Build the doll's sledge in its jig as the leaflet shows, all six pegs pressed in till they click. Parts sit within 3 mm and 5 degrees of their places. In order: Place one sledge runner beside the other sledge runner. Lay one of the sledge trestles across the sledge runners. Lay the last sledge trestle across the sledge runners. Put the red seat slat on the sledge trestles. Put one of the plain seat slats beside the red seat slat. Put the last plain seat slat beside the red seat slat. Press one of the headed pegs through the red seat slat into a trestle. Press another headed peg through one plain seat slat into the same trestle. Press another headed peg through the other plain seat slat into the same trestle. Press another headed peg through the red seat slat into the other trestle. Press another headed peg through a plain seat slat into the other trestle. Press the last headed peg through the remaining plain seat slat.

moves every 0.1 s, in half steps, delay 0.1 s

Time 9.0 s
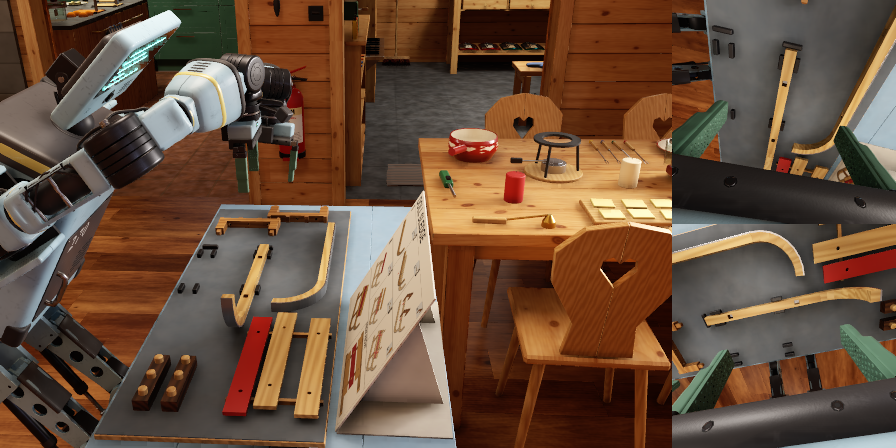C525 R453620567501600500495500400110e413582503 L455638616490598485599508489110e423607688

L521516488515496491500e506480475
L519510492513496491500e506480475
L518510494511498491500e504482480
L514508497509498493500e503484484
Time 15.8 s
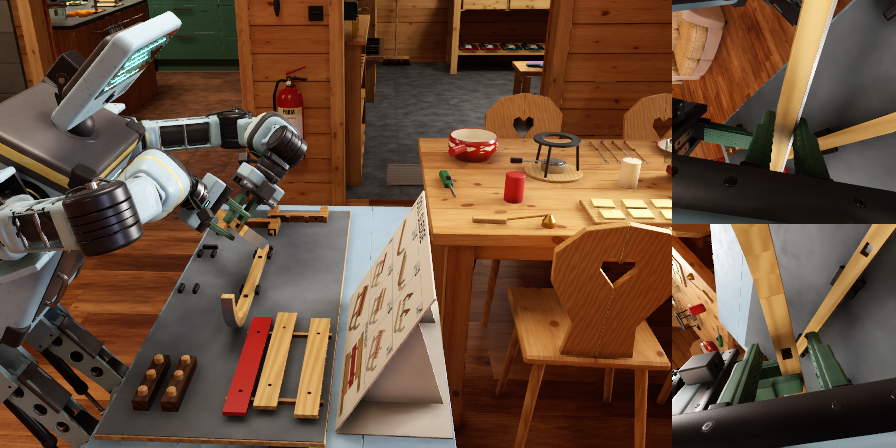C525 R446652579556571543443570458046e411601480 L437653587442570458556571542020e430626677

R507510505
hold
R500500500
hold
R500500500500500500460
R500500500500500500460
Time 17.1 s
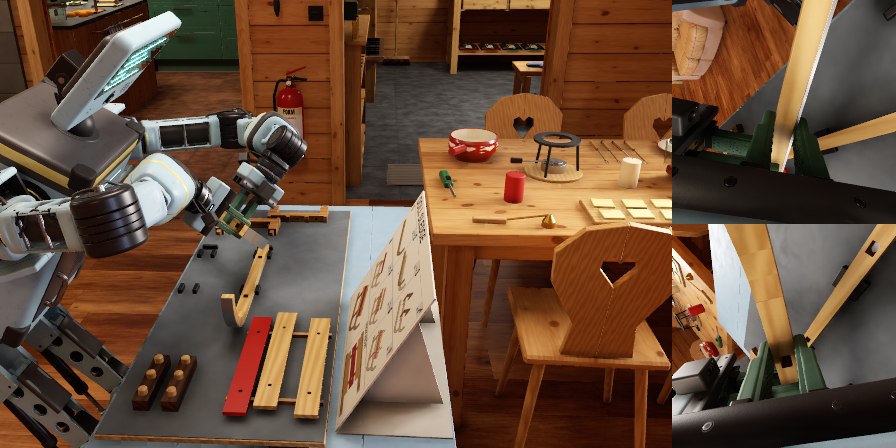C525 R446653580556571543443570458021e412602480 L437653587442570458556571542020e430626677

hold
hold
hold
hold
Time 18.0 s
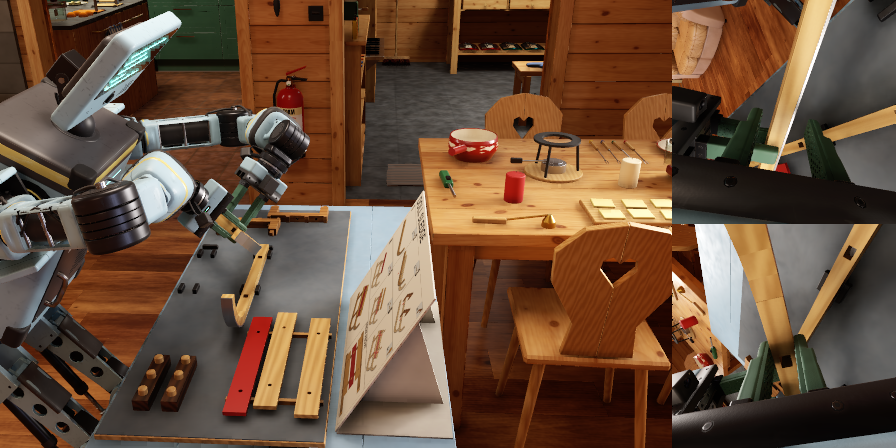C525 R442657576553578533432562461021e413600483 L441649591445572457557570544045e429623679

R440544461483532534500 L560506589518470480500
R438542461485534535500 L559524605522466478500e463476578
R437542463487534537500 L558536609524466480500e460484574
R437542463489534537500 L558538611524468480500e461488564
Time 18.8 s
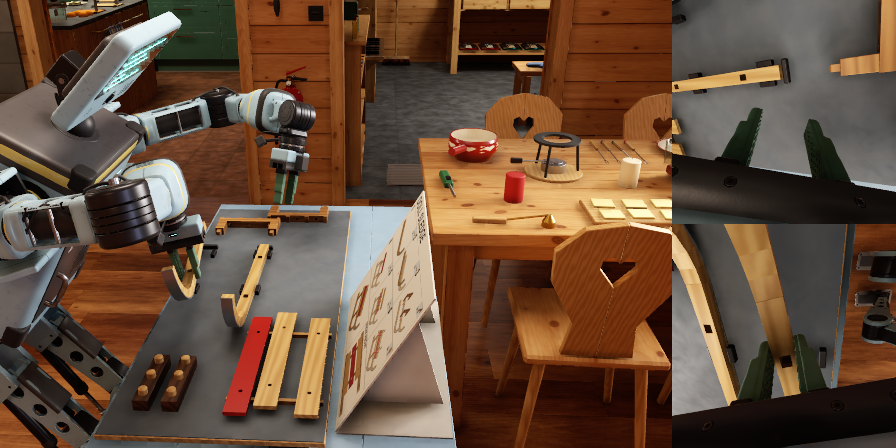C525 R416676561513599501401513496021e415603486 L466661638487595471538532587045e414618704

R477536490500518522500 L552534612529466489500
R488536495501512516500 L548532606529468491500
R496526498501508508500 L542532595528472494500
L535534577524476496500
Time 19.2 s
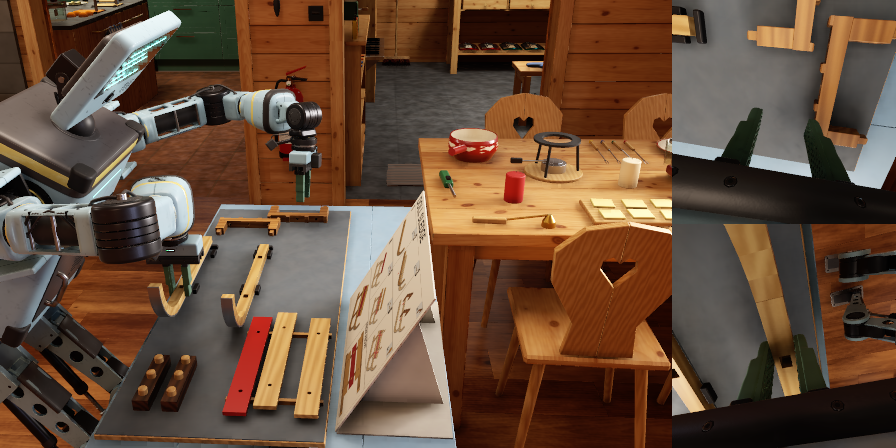C525 R413683559501600500400501506021e416609485 L476668661498599489517511598045e411618708

L523538554518482498500
L513542529512488499500
L505534510508494499500
L500516502
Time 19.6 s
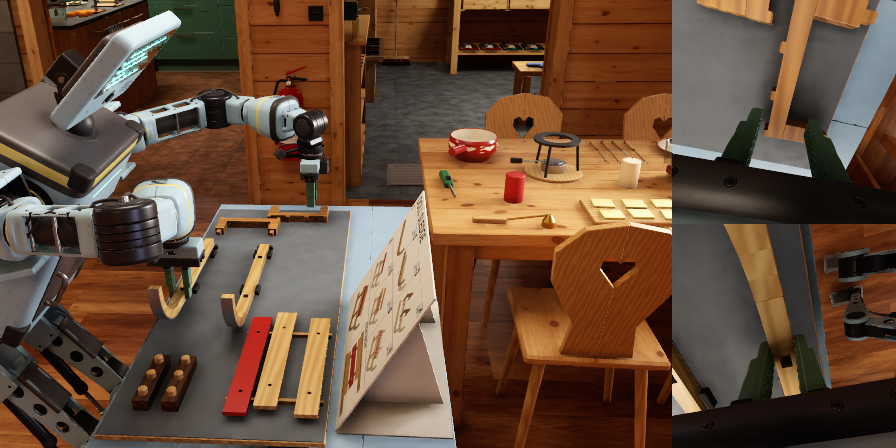C525 R413683559501600500400501507021e416609485 L479677668499600499507501600045e412620707

L500502500
hold
hold
R498502502502500502500
R497504506
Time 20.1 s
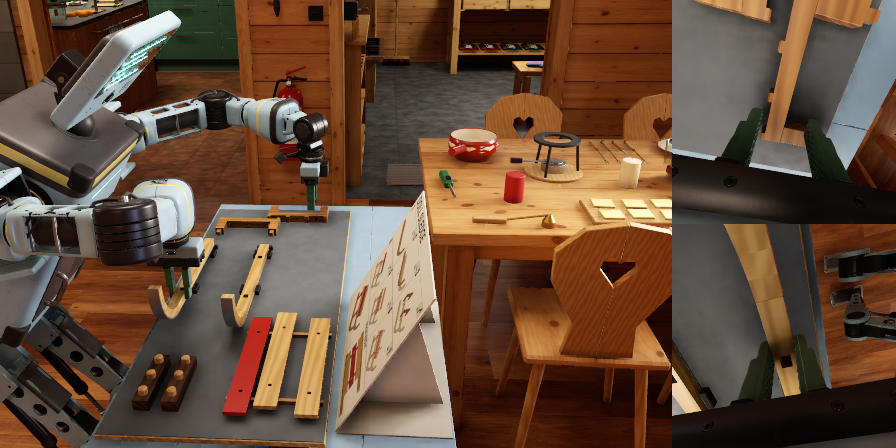C525 R413683559501600500400501507021e416609485 L479677669499600499507501600045e412620707

R497506506504500500500
R497508506
R498510502
R500512500
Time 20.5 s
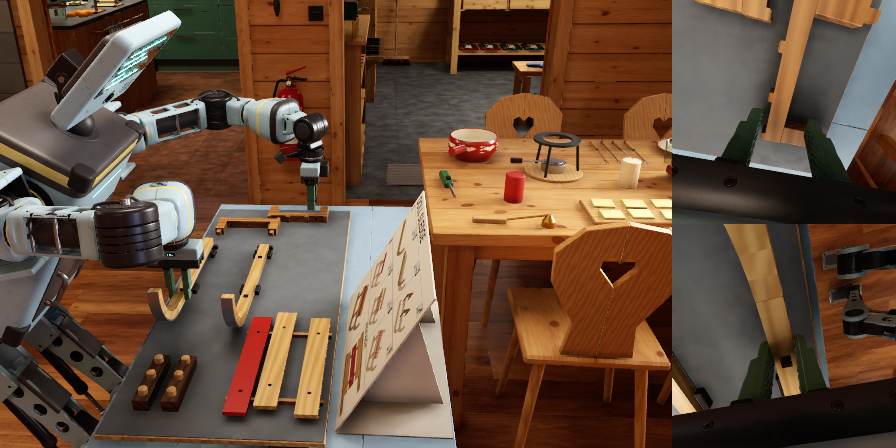C525 R412685561500600502400500507021e417610485 L479677668499600499507501600045e412620707

R500512500
R500510500
R500508500
R500506500
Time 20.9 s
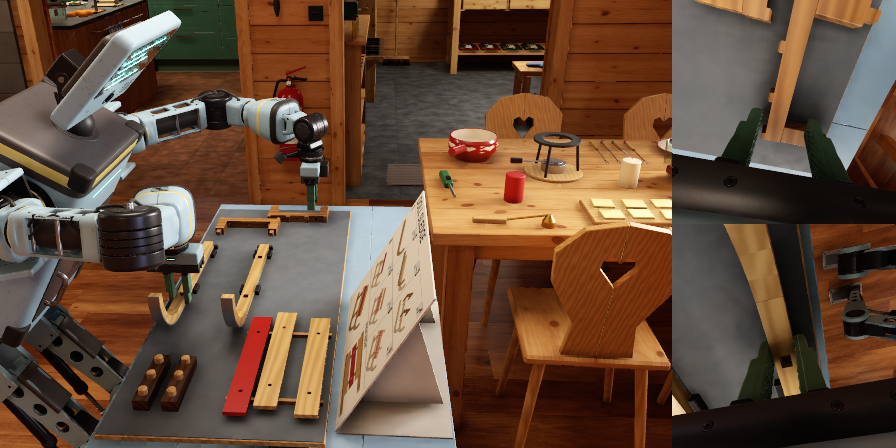C525 R412687560500600502400500507021e417612485 L479677668499600499507501600045e412620707

hold
hold
L503516494500498498497
L507532491e507508493
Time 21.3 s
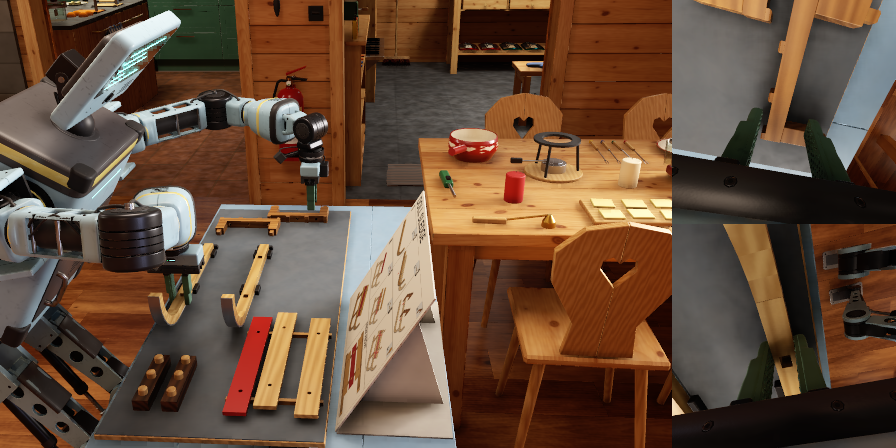C525 R412688560501600502400500507021e417612485 L480678668500600499506501600042e412621707

Re498500500 L505538493e509508491
L504534496
L502528498
L498524500
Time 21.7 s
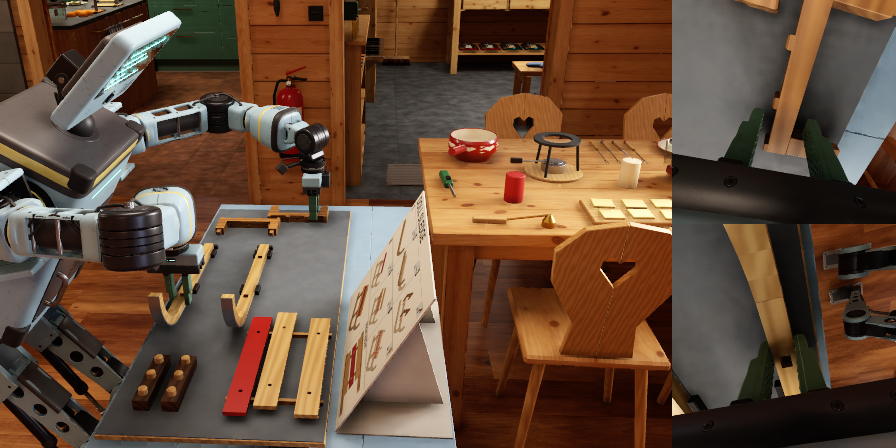C525 R412688561500600502400500507021e417612486 L481685667500600499506501600042e413623706

hold
L500504500
hold
hold
R500500500
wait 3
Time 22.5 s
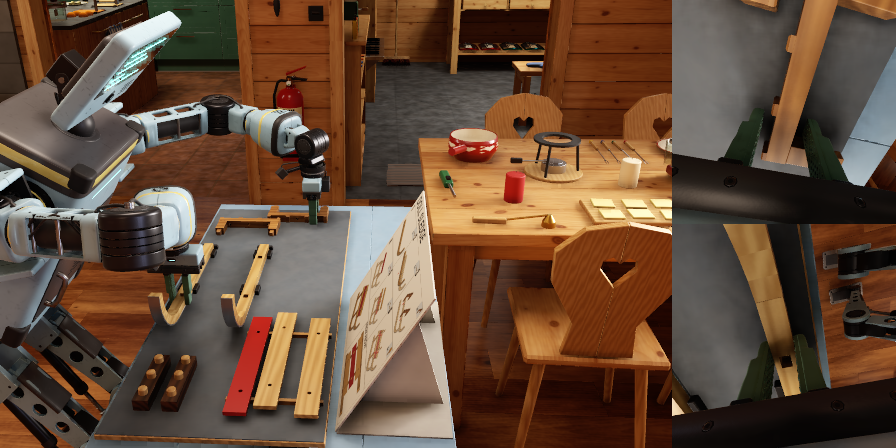C525 R412688561500600502400500507021e417612486 L480687667500600499506501600042e413624706

R500500500500500500524 L500500500500500500460
hold
hold
hold
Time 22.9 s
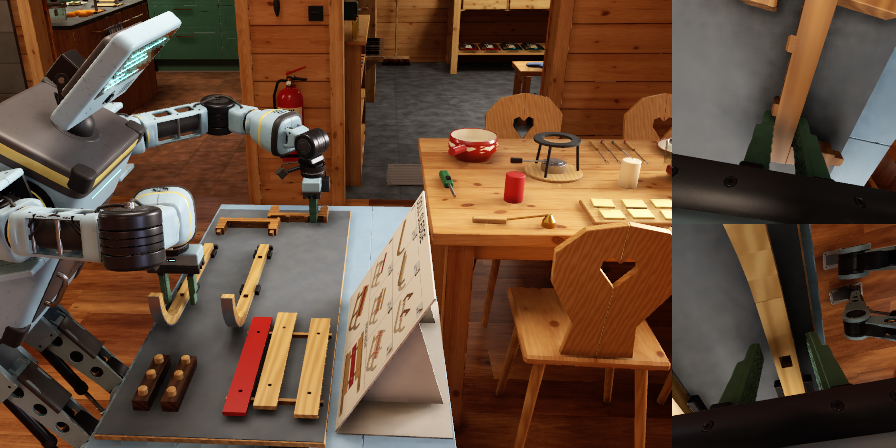C525 R412688561500600502400500507045e417612486 L481687667500600499506501600020e413624706

R500498500 L500498500
R500482498 L500480498498500500500
R500460498500498500500 L498454496494500501500
R506446499501480490500 L490428477486500501500
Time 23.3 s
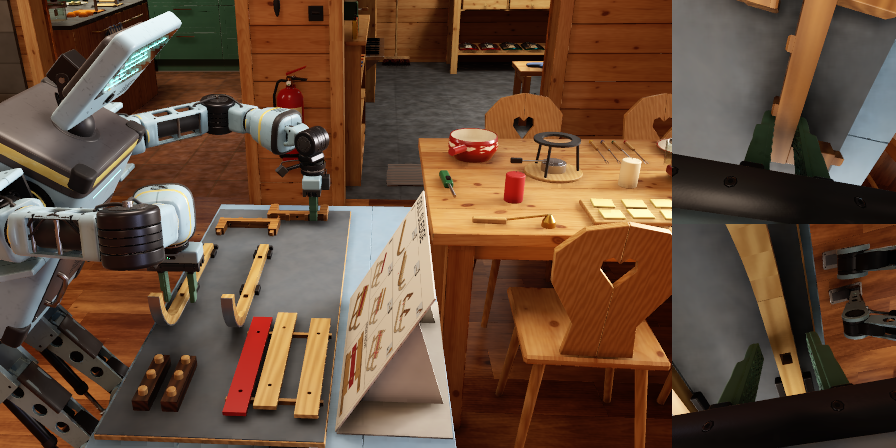C525 R413683560501600502400500506045e416609485 L480682666500600497506503600020e413622706

R514444503500458480500 L480412452478500502500
R525444506502444472500e483460491 L467424421474500502500e494476503
R535444511505440469500e478466482 L457446395470502503500
R539444515509438471500e473480470 L451464380470502503500
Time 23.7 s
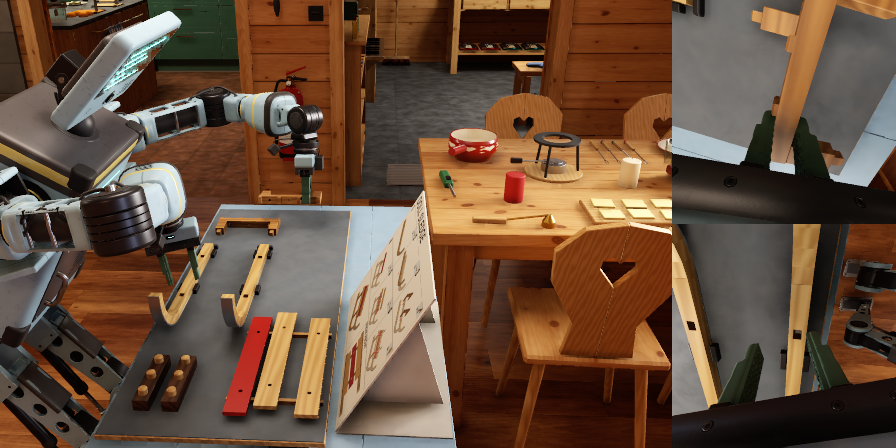C525 R417671562518598508407519469045e413601482 L474667651499598479507521598020e411618708

R540444519513438471500e470494460 L449474376470500503500
R540446521518438472500e466504453 L449478376468500505500
R538444521520438474500 L449476376468500503500
R536444521522438478500 L447478374470500503500
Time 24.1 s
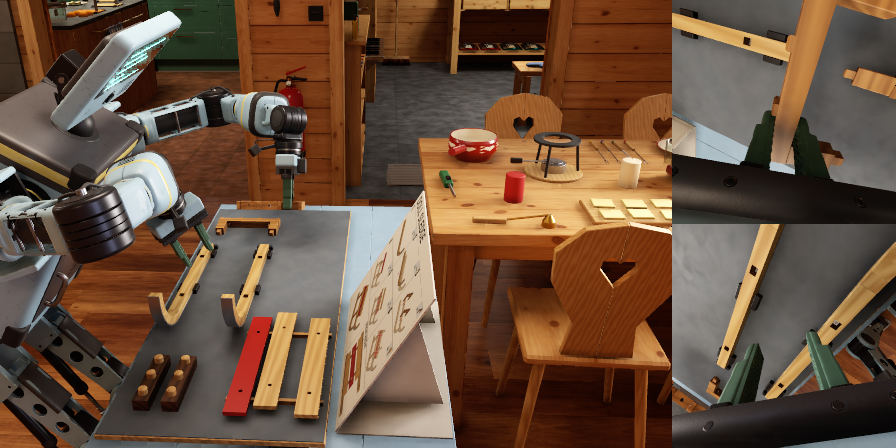C525 R426659566529591531436542436045e406602473 L463661624498591458506542591020e413619705

R534444523524438480500 L447476374468500503500e518510478
R530446521527440484500 L451478382470500505500e522506472
R528448522527442488500 L454480390472500502500
R522464524523450490500 L459482401474500502500
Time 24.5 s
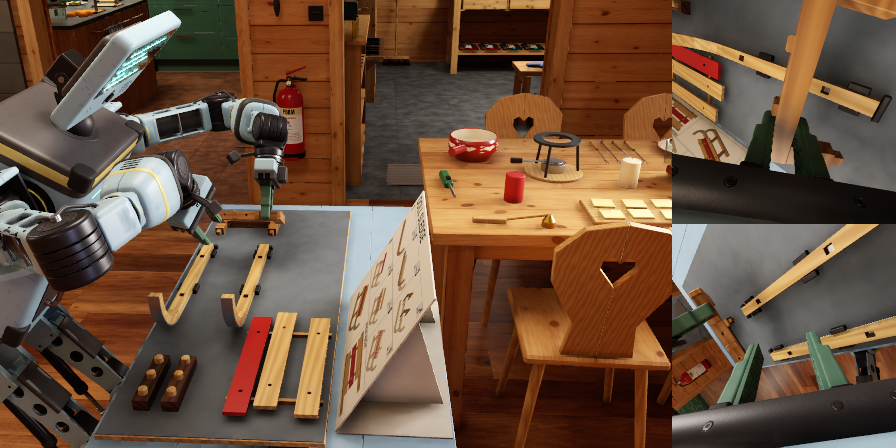C525 R433647571519579558474561425045e401609465 L452657599496580440505560580020e418621700

R519480528521458492500 L464484415478500502500
R511498531516468497500 L472486434482500502500
R504512528510478499500 L477488448486500501500e512504481
R500512518506490497500 L487494469492500501500e507500489
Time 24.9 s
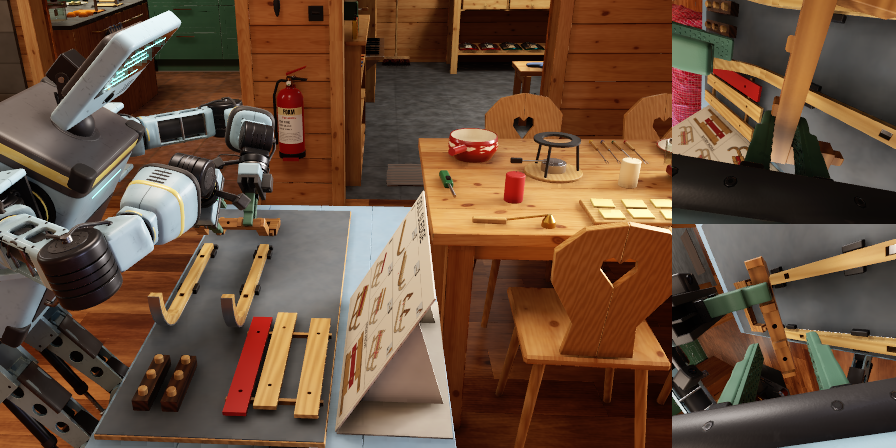C525 R435645577505571570494570429045e405616467 L446654584495571430505570571020e422623694

R499506506 Le503498494
R498502500500500500500
hold
R500500500
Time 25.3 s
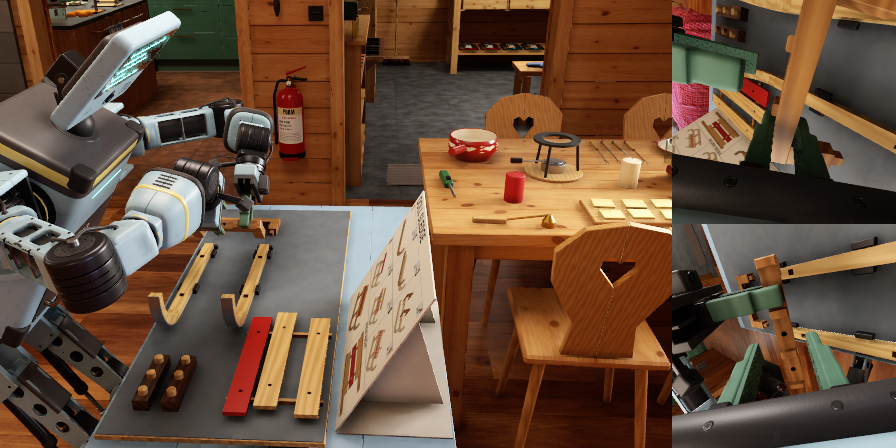C525 R435646578505570571495571430045e405617467 L446653582495571429505571570020e422623694

L500500500
R500504504
R501518516
R502528526e518500521
R505530530
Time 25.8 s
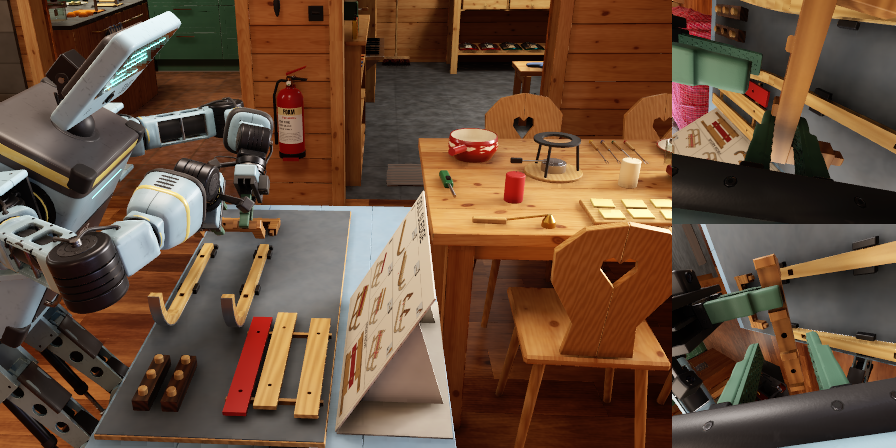C525 R435649580505570571495571430045e407617469 L445653582495571429505571571020e422623694

R504526528
R502522522498500500500
R501516514
R501508508
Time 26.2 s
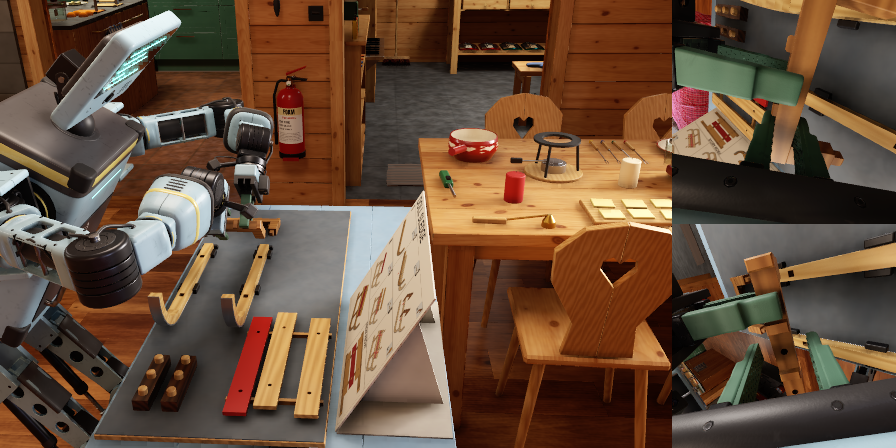C525 R436654585505571570495571429045e410618473 L446653582495571429505571571020e422623694

hold
hold
R500498500500500500460
R500500500500500500460
R500500500500500500460
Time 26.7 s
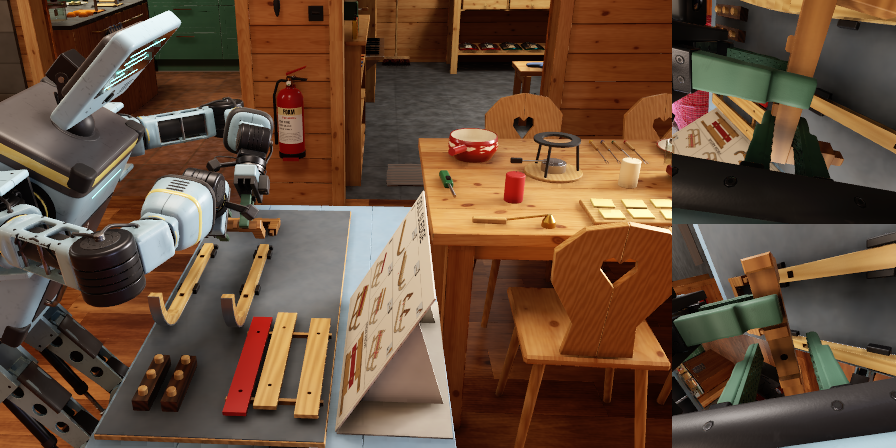C525 R436655586505571570495570429037e411618474 L446653582495571429505571570020e422623694

R500500500500500500470
hold
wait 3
L500500500500500500524
hold
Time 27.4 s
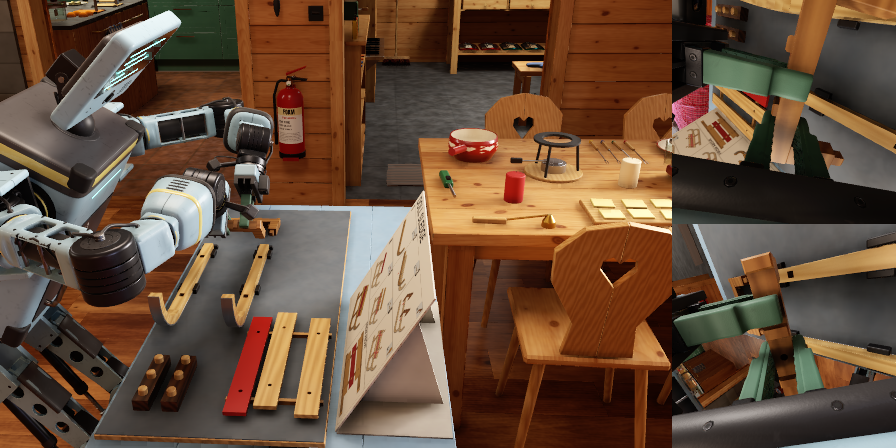C525 R436655586505571570495570429019e411618474 L446653582495571429505571570020e422623694

hold
hold
R497502492494500501500 L501494506
R494508472478500502500 L502478522
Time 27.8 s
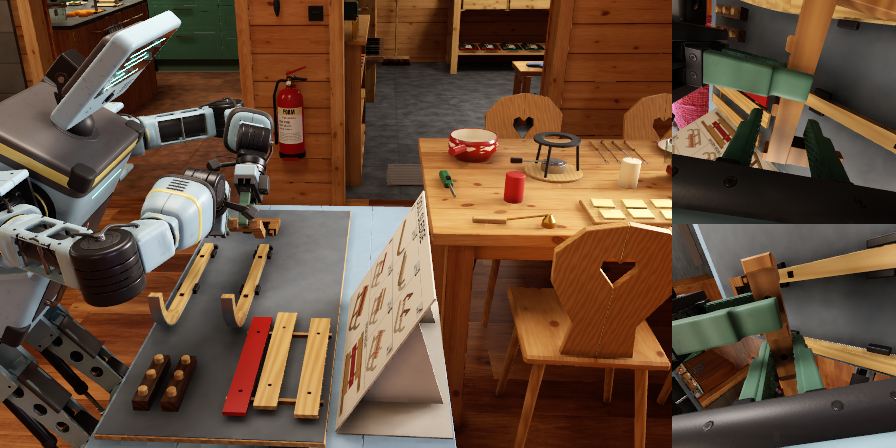C525 R436655586505571570495570429019e411618474 L446653582495571429505571570044e422623694

R488514453462500503500 L498472548506500499500
R484518437448500503500 L489484581520500498500
R484522429440500503500e504438522 L479504606530502497500
R486520431442500505500 L470526619534502497500
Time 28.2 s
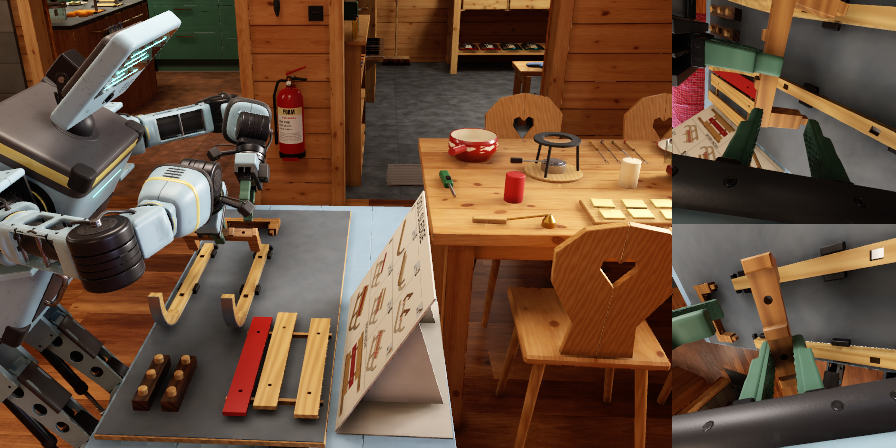C525 R433658575504589546494546411019e411608476 L444649595496577436505564577044e415619703

R487520441448500507500 L465540624536500499500e445484561
R490526453454500504500 L463544624538500499500e443486557
R493530466462498503500 L463544624538500499500e442496553
R496530480474500502500 L463544626538500499500e440502549
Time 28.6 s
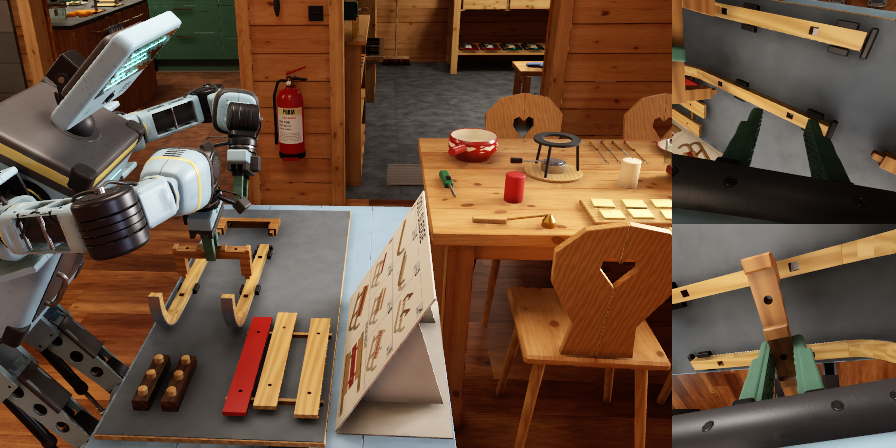C525 R431663563501599511494511401019e413601483 L436657622497591459506542591044e403617715

R499524492484500501500 L465542624538500497500e438506548
R500512498 L466540615536502497500e439508541
R500504500498500500500 L469538605532502499500e447510533
L476538588528500500500
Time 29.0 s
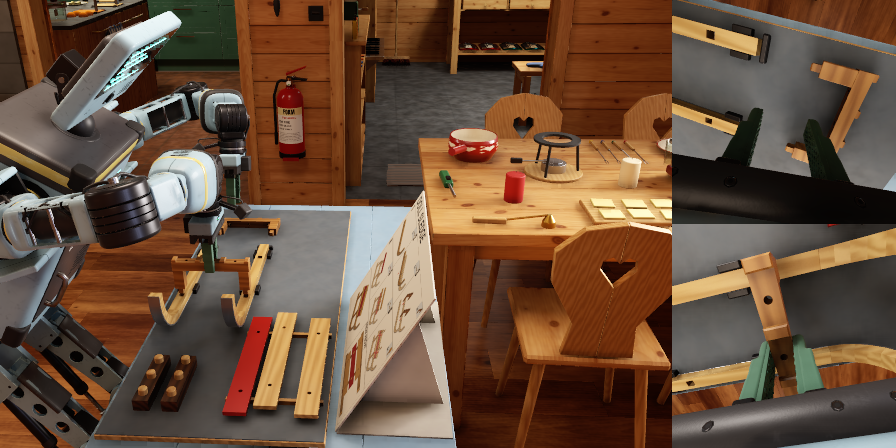C525 R431667561500600501494501400019e415601487 L429666647499599483507517598044e389619724

L482540566524500500500
L489544539518500498500
L495538516510500499500
L499520506
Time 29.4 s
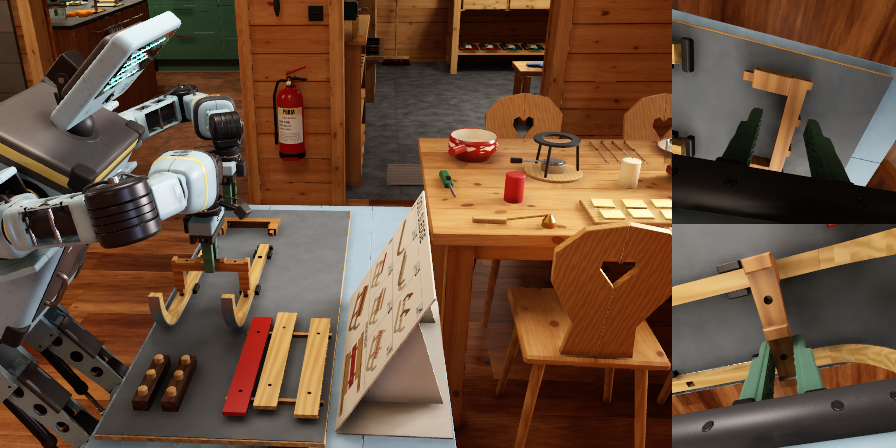C525 R431667561500600501494501400019e415601487 L425675659500600498507502600044e385622727

L500506500502500500500
hold
L500500500
R498502500
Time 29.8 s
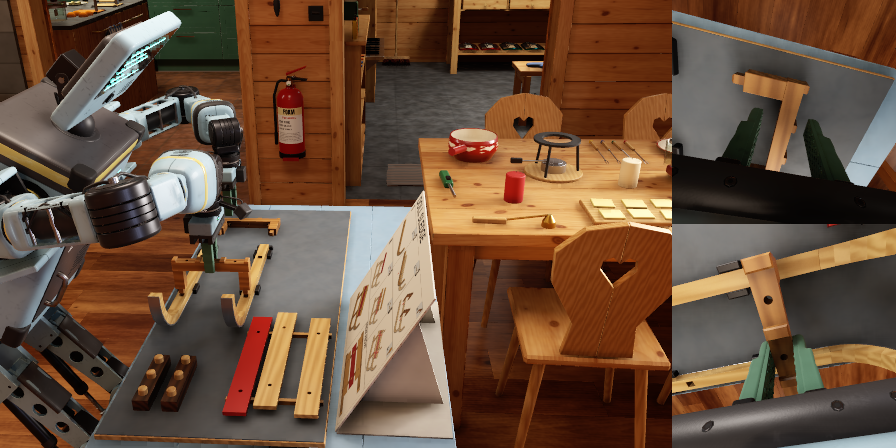C525 R431667561500600501494501400019e415601487 L425677659500600499507501600044e385622726

R496506502
R496508502500500498500
R498510502
R500510500
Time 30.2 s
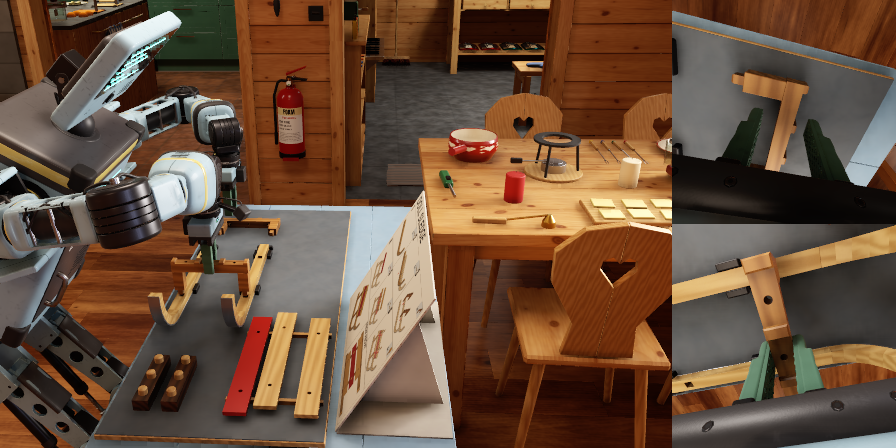C525 R430669562501600501494501400019e416602487 L425677659500600499507501600044e385622726

R500512500
R500512500
R500512500
R500510500
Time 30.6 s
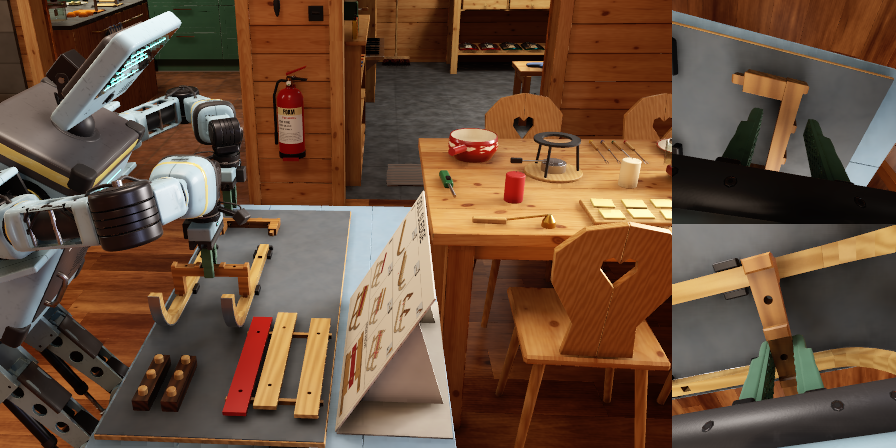C525 R430671562501600501494501400019e416603487 L425677659500600499507501600044e385622726

R500510500
R500506500
hold
hold
L502518504
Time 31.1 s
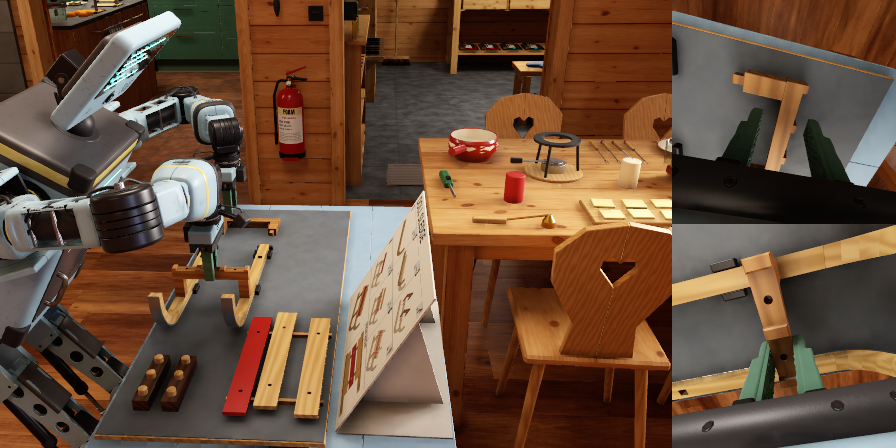C525 R430672562501600501494501400019e416604487 L425677659500600499507501600044e385622726

L505534508502500502500
L503540506
L502536502
L500532502
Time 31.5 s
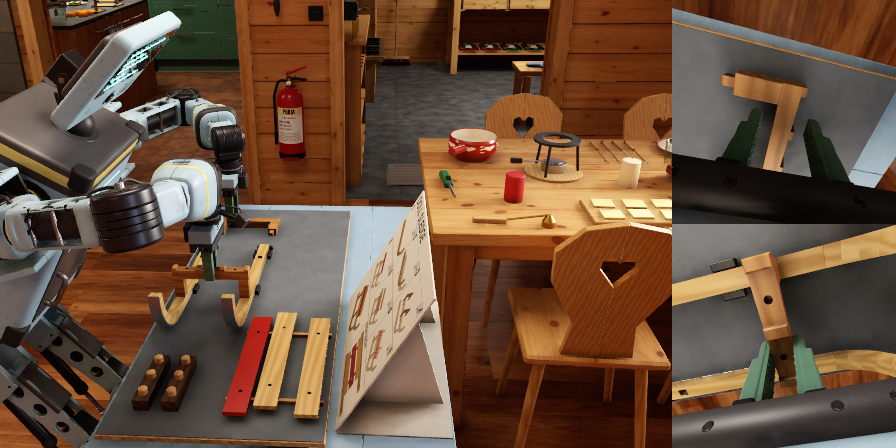C525 R430672562501600501494501400019e416604487 L426683661499600500507500600044e386624726

L500524500
L500512500
hold
L500500500
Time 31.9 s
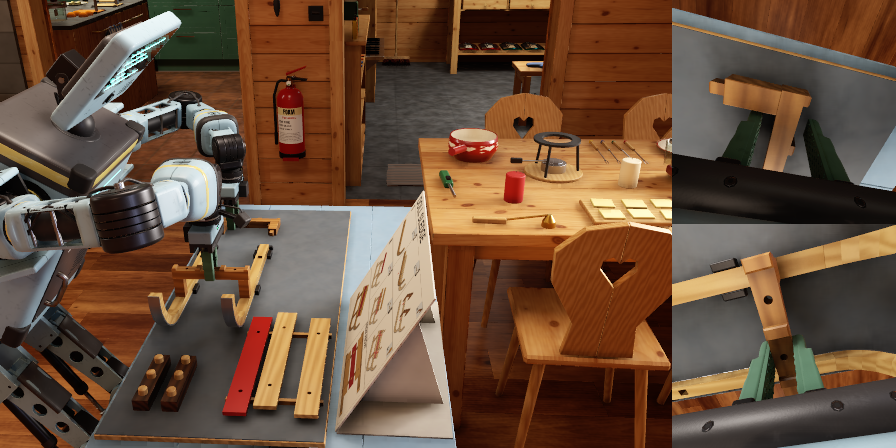C525 R430672562501600501494501400019e416604487 L426688661499600500507500600044e386625726

hold
R500500500
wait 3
R500500500500500500525 L500500500500500500460
L500500500500500500460
L500500500500500500460
hold
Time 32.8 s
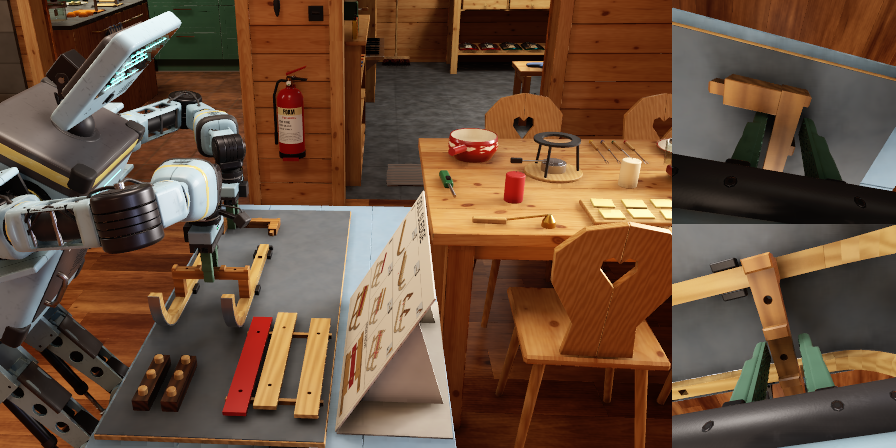C525 R430672562501600501494501400043e416604487 L426688661499600500507500600020e386625726

hold
hold
R500498500 L500498500500502500500
R500484500 L500486500502506500500
R500462500502498500500 L500468498504512498500
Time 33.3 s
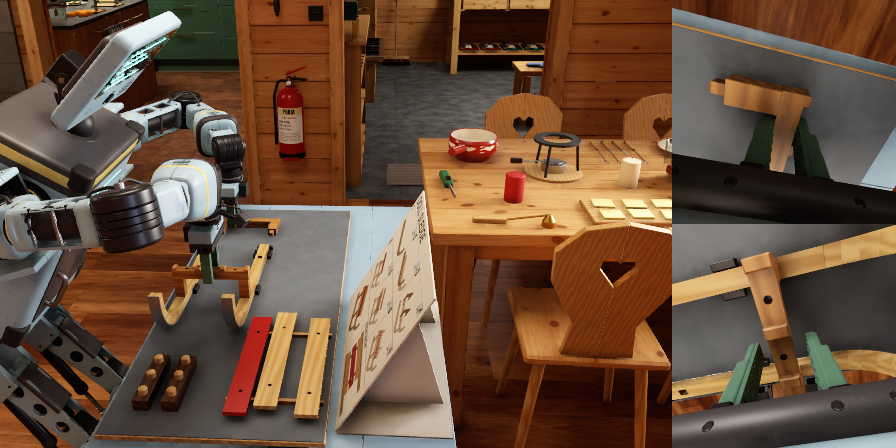C525 R430672562501600501494501400044e416603487 L426687661499600500508500600020e386625726

R505442506518490498500 L503456488508528497500
R509430515538480501500 L508454475512548497500
R520426524551472504500 L514460459516560495500
R529424532557470505500e478530458 L517468446517564492500e572476451
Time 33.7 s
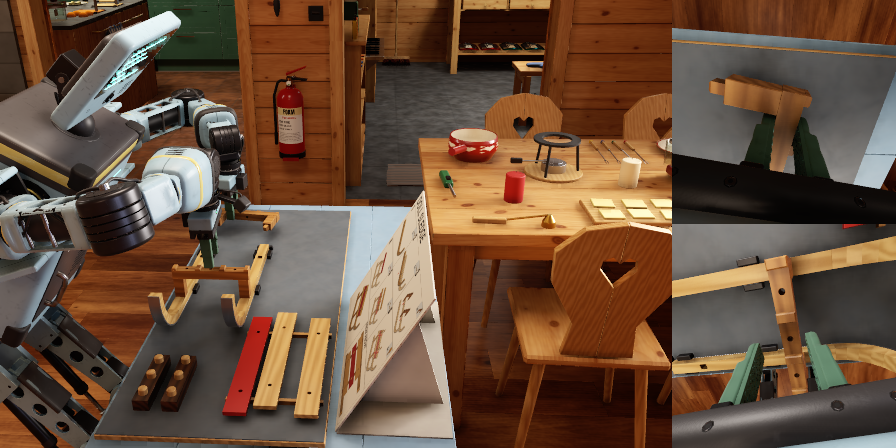C525 R432659564499598519504519402044e411605478 L427678657503600507534492594020e394622722

R531426535555470507500 L521472442517564490500e572476447
R527430534551472508500 L521474442515564489500e562478448
R521444534545476510500 L521474442511564485500e548476454
R515458537539478511500 L523472438509566483500
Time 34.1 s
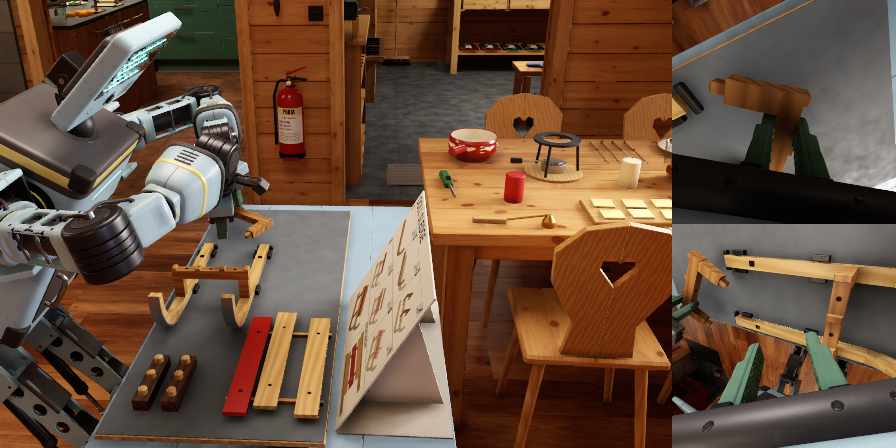C525 R438643571486583554522555419044e410612475 L432672645516598516572478566020e408616711

R503486536529484509500 L520474436509566483500
R495508531519490506500 L520474436507564483500
R494514521 L520472436502564482500
R497506508 L520472434500564480500
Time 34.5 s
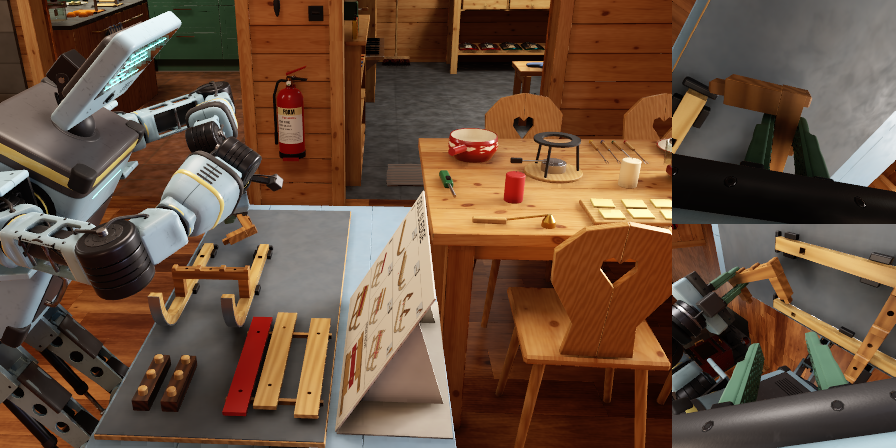C525 R438641578475571566526570434044e413618477 L436666631534594509591465523020e415613703

R498502502500500500500 L520472432498566480500e509486485
L520472432498566480500
L518470430494564480500
L516470430492564481500
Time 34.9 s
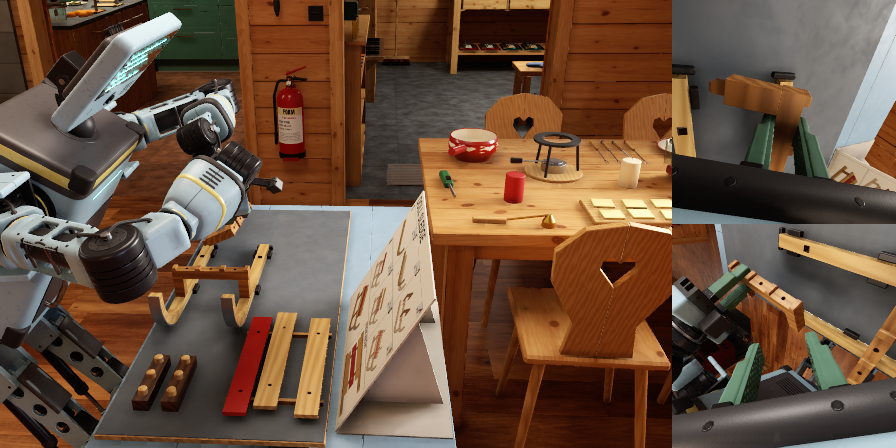C525 R438642578475571566526571434044e413619478 L441660616547587488585451478020e417611700

R500500500 L514472431490564483500
L514472431486564483500e495506508
L512474435487562487500e497510506
L511476439487558489500e501516506
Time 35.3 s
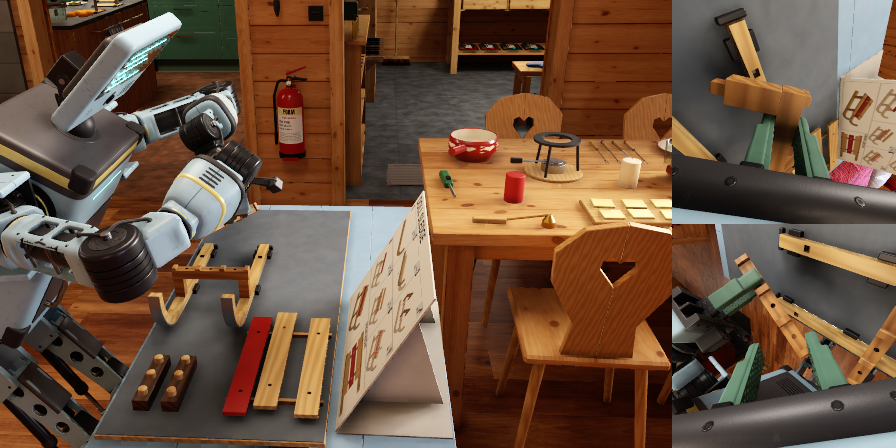C525 R438641578475571566526571434044e413618477 L444654601546579460559439447020e416613701

L507478447485550491500e502514498
L506480455487542493500
L505484463490534495500
L502488472492526497500
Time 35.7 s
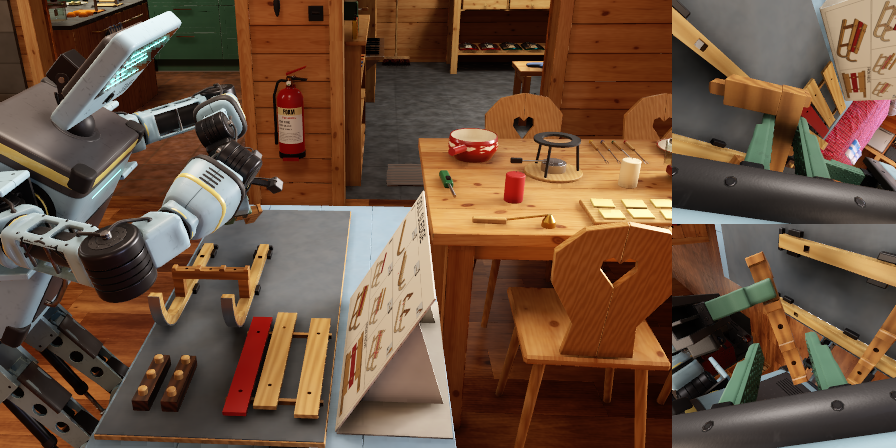C525 R438642578475571566526571434044e413618477 L445649590532573439533431435020e418616700

L501492484494516499500
hold
L500500500
hold
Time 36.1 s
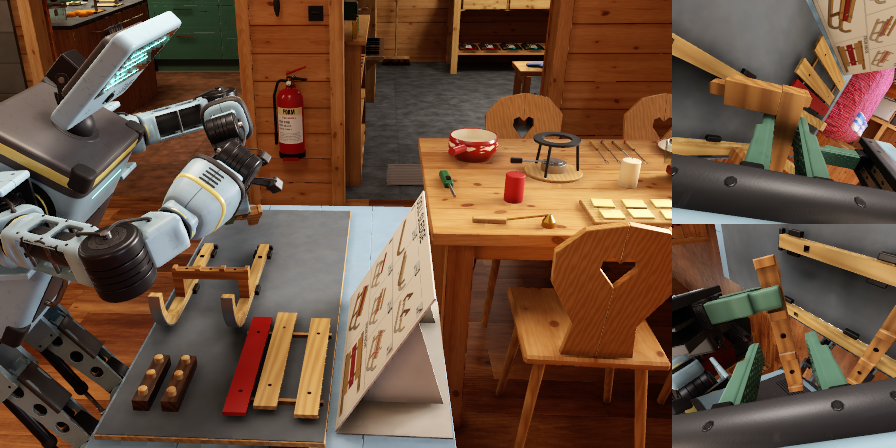C525 R438641578475571566526571434044e413618477 L446648587526570434526429435020e418617699

hold
R497510508
R494522521 L500500500
R490528527500500502500
R490526527
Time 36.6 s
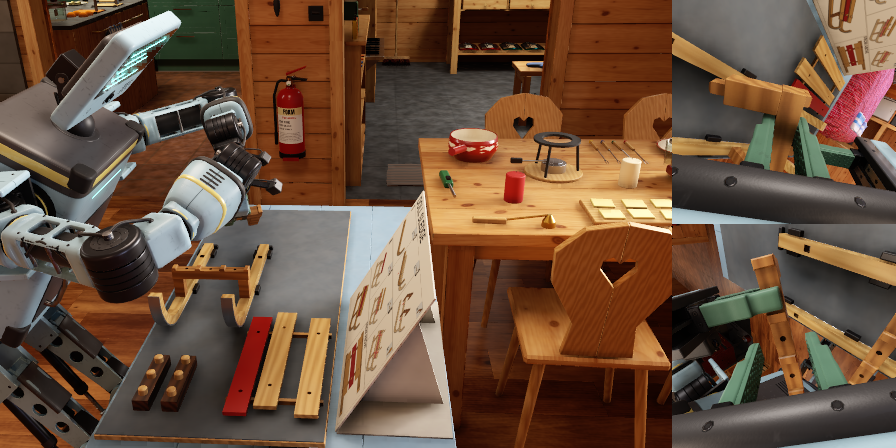C525 R437645581475571566525571434044e415620479 L446648587526570434526429435020e418617699

R492522521
R493516517
R497510510498500500500
hold
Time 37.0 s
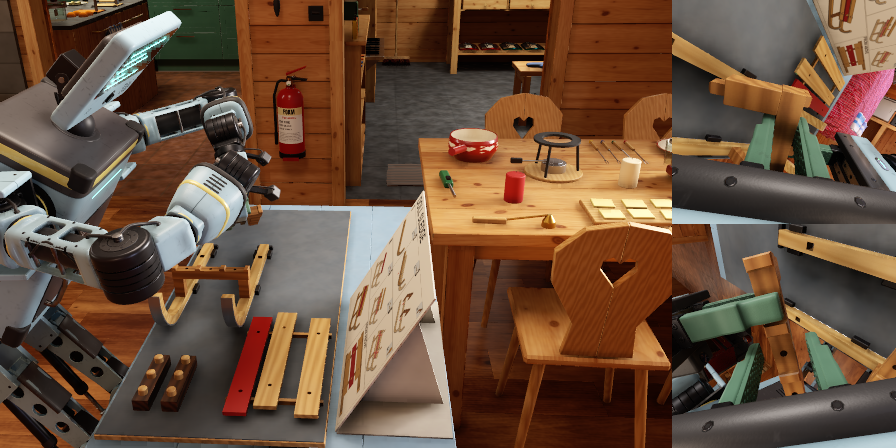C525 R435649585474571566525571434044e416621481 L446648587526570434526429435020e418617699

hold
hold
R500500498500502500460
R500500500500500500460
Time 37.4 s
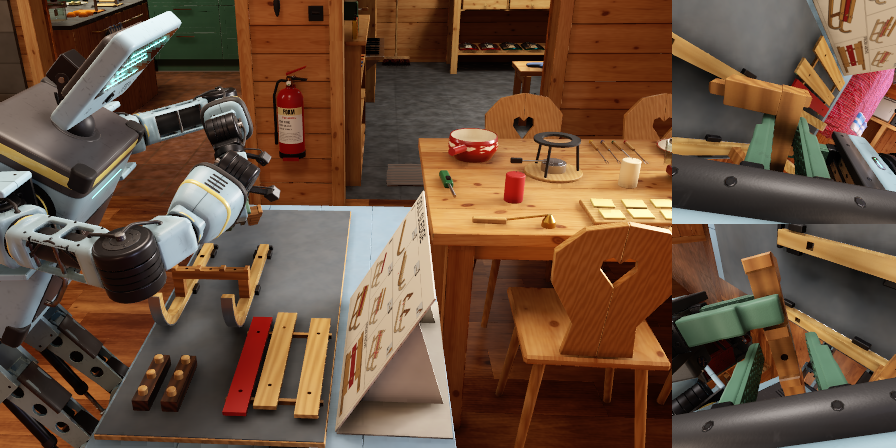C525 R435649586474571565525570433044e416621481 L446648587526570434526429435020e418617699

R500500500500500500460
hold
hold
hold
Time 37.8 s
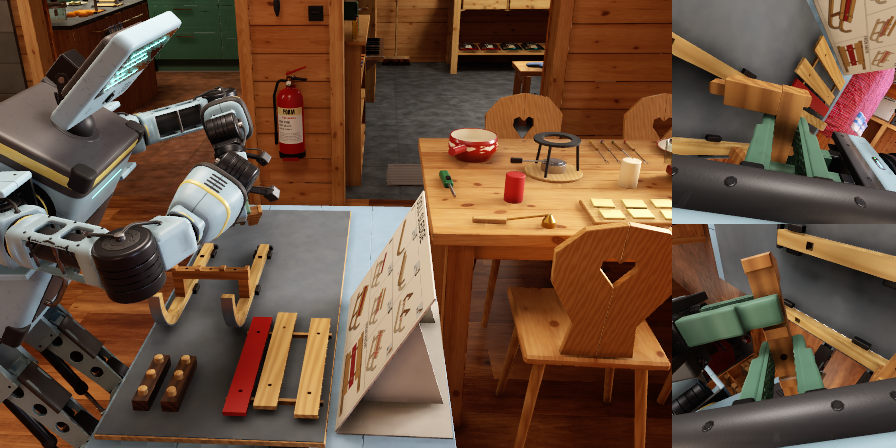C525 R435649586475571565525570433019e416621481 L446648587526570434526429435020e418617699

hold
hold
L500500500500500500524
hold
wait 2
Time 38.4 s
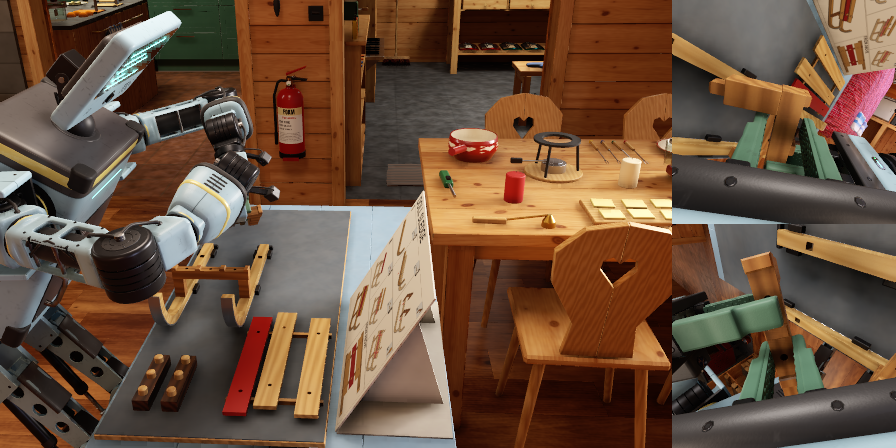C525 R435649586475571565525570433019e416621481 L446648587526570434526429435044e418617699

L499494506
L494480519
R499504508496504498500 L488470541504494502500
R498514526479512494500e512460525 L482474572517482507500
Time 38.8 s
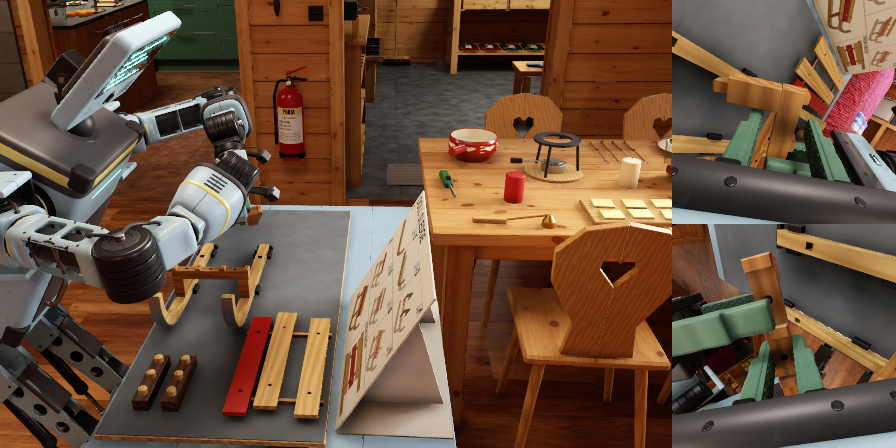C525 R436649586475571565524570433019e416621482 L445645590527571434526429435044e415615703

R496524545463520489500e525428558 L481488598527472514500
R493532559449526486500 L480504614530466517500
R494536563443530487500 L481516624532464521500
R493534559445530491500 L479524626532464523500
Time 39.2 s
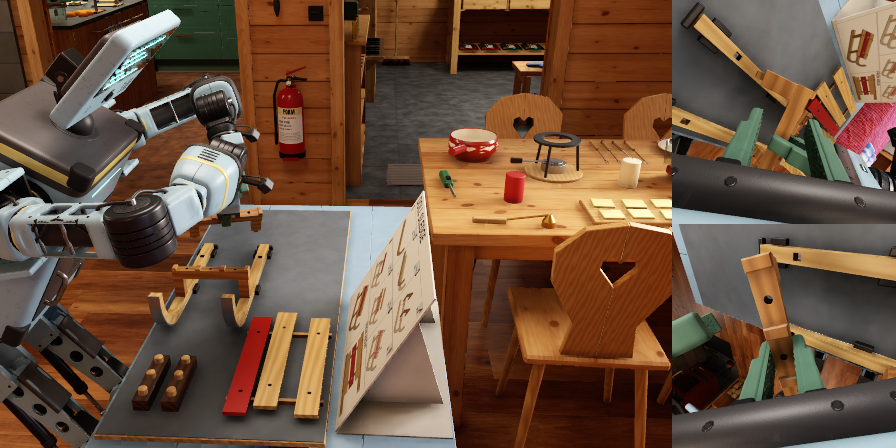C525 R434655596490589544517545412019e422604501 L440644611531584455547445431044e405609712

R494530549449528492500 L479522624530464525500e450496543
R493534537455524496500e501460620 L477520623527464528500e447498539
R494536523466520499500 L477518621525464528500e449506537
R497534510476514500500 L478518612522466526500e456510528
